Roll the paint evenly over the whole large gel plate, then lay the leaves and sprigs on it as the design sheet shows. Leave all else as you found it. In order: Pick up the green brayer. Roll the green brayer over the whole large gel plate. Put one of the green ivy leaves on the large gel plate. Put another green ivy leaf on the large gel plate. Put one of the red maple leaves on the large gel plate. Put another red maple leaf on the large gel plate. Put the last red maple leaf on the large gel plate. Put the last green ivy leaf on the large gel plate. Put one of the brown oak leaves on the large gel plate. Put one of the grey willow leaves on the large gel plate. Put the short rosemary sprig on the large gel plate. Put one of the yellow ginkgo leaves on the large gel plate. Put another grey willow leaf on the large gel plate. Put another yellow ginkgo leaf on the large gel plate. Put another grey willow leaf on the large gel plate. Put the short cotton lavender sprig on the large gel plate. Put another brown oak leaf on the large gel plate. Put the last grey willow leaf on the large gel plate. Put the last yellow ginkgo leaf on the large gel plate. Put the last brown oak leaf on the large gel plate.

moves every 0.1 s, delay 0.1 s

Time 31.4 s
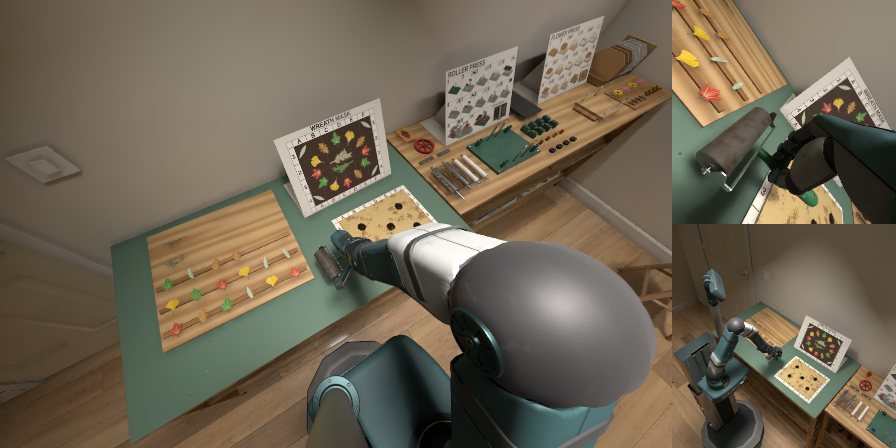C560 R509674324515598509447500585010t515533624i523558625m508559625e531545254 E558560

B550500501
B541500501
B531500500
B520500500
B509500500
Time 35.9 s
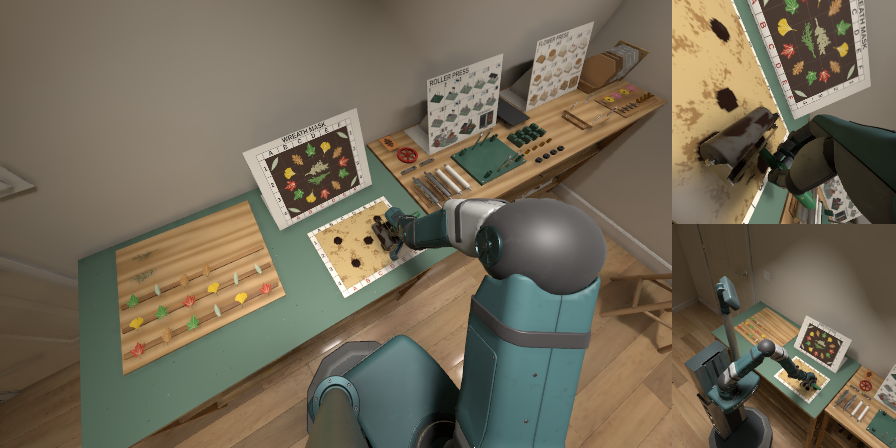C560 R551684350537591521451500587010t515533624i523558625m506559625e549557274 E558560

R438506465493500511500
R437506465493500511500
R438506465493500511500
R446505469494500510500
R457503476496500508500
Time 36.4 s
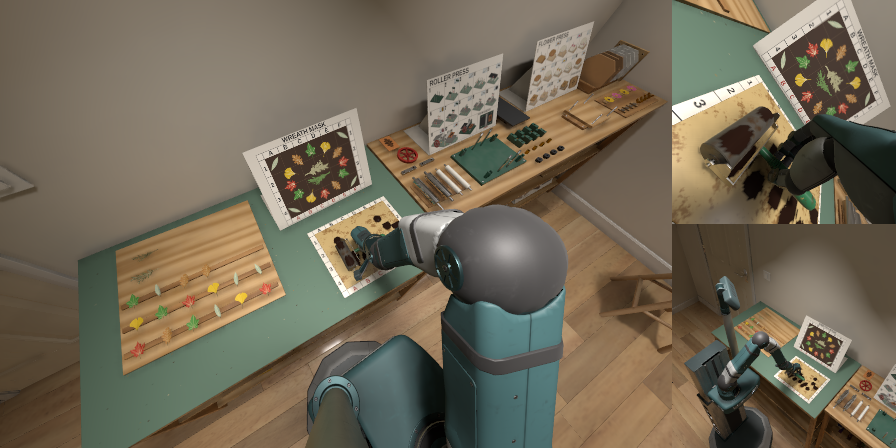C560 R523688334520597512451500587010t515533624i523558625m506559625e538555270 E558560

R474496486
R487489499
R490489524
R489495545
R502505544501500498500
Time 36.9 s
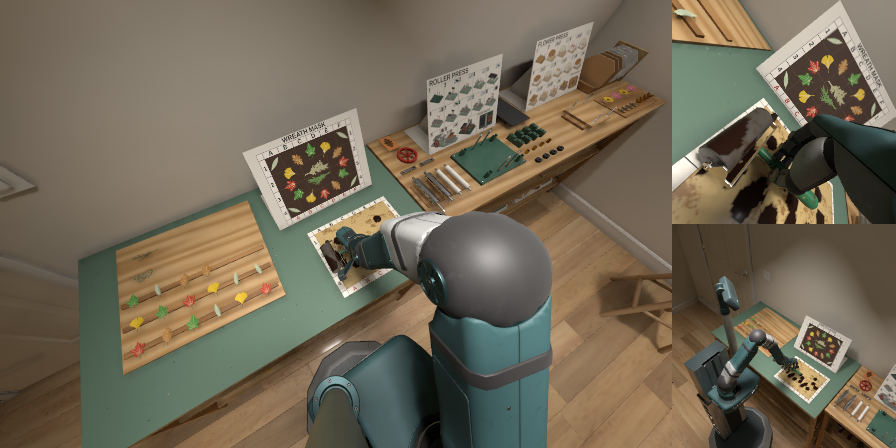C560 R512685339516598509451500587010t515533624i523558625m506559625e533556270 E558560

R521510532502500496500
R538505525504500494500
R547498527505500493500
R552495530505500492500
R556494531505500491500
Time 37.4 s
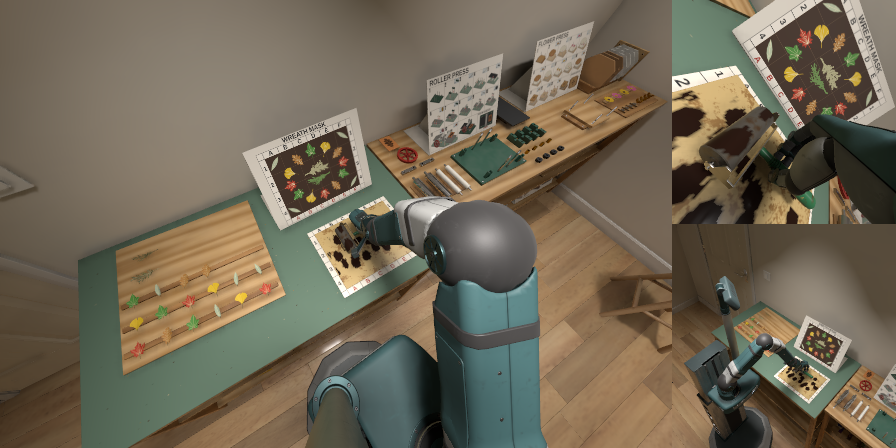C560 R531687354526595515451500587010t515533624i523558625m506559625e541561277 E558560

R558493532506500491500
R558494532506500491500
R557494532506500490500
R556495531506500490500
R548495526505500492500t501522492
